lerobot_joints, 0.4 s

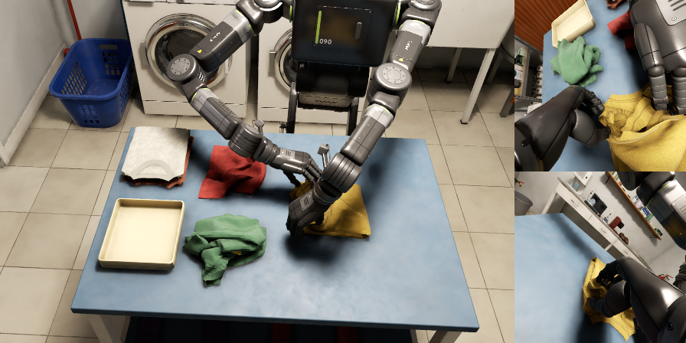R joints 58 43 -69 93 116 -49 -69, 450 -62 40, 6 38 -92, -3 92 38, 33, tips 15 23 124, 21 71 125, 4 70 125, -12 70 122, -28 72 109. L joints 83 -14 -85 11 100 -72 -51, 598 -46 41, -14 25 -96, -26 93 27, 34, tips 15 -22 124, 21 -71 125, 4 -70 125, -13 -70 122, -28 -72 110. Torso joints 287. Base. Camera 1363 -101 1034, -68 -7 -73, -12 99 2
{"right_j1.pos": 57.7, "right_j2.pos": 43.4, "right_j3.pos": -69.4, "right_j4.pos": 93.1, "right_j5.pos": 115.9, "right_j6.pos": -48.6, "right_j7.pos": -68.6, "right_grip.pos": 34, "right_thumb_x.pos": 15.1, "right_thumb_y.pos": 22.8, "right_thumb_z.pos": 124.5, "right_index_x.pos": 20.8, "right_index_y.pos": 71.2, "right_index_z.pos": 125.3, "right_middle_x.pos": 4.2, "right_middle_y.pos": 70.0, "right_middle_z.pos": 125.4, "right_ring_x.pos": -12.5, "right_ring_y.pos": 70.1, "right_ring_z.pos": 121.9, "right_little_x.pos": -27.8, "right_little_y.pos": 71.6, "right_little_z.pos": 109.4, "left_j1.pos": 83.4, "left_j2.pos": -14.4, "left_j3.pos": -85.3, "left_j4.pos": 11.4, "left_j5.pos": 100.2, "left_j6.pos": -71.5, "left_j7.pos": -51.2, "left_grip.pos": 35, "left_thumb_x.pos": 14.9, "left_thumb_y.pos": -22.1, "left_thumb_z.pos": 123.9, "left_index_x.pos": 20.8, "left_index_y.pos": -71.5, "left_index_z.pos": 125.2, "left_middle_x.pos": 4.0, "left_middle_y.pos": -70.3, "left_middle_z.pos": 125.2, "left_ring_x.pos": -12.9, "left_ring_y.pos": -70.0, "left_ring_z.pos": 122.1, "left_little_x.pos": -27.7, "left_little_y.pos": -71.7, "left_little_z.pos": 109.6, "t1.pos": 287.5, "forward.pos": 0.0, "left.pos": 0.0, "turn_left.pos": 0.0}

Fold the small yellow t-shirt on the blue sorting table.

{"right_j1.pos": 57.7, "right_j2.pos": 43.6, "right_j3.pos": -69.2, "right_j4.pos": 92.9, "right_j5.pos": 116.2, "right_j6.pos": -48.9, "right_j7.pos": -68.8, "right_grip.pos": 33, "right_thumb_x.pos": 15.2, "right_thumb_y.pos": 23.3, "right_thumb_z.pos": 124.4, "right_index_x.pos": 21.1, "right_index_y.pos": 70.4, "right_index_z.pos": 125.5, "right_middle_x.pos": 4.3, "right_middle_y.pos": 70.8, "right_middle_z.pos": 125.4, "right_ring_x.pos": -12.4, "right_ring_y.pos": 70.3, "right_ring_z.pos": 121.9, "right_little_x.pos": -27.5, "right_little_y.pos": 72.6, "right_little_z.pos": 109.2, "left_j1.pos": 83.2, "left_j2.pos": -13.8, "left_j3.pos": -84.3, "left_j4.pos": 12.7, "left_j5.pos": 99.0, "left_j6.pos": -71.4, "left_j7.pos": -50.4, "left_grip.pos": 33, "left_thumb_x.pos": 14.9, "left_thumb_y.pos": -23.1, "left_thumb_z.pos": 124.0, "left_index_x.pos": 20.9, "left_index_y.pos": -70.6, "left_index_z.pos": 125.5, "left_middle_x.pos": 4.0, "left_middle_y.pos": -69.9, "left_middle_z.pos": 125.3, "left_ring_x.pos": -12.9, "left_ring_y.pos": -70.2, "left_ring_z.pos": 122.1, "left_little_x.pos": -28.3, "left_little_y.pos": -71.4, "left_little_z.pos": 110.0, "t1.pos": 287.8, "forward.pos": 0.0, "left.pos": 0.1, "turn_left.pos": 0.0}
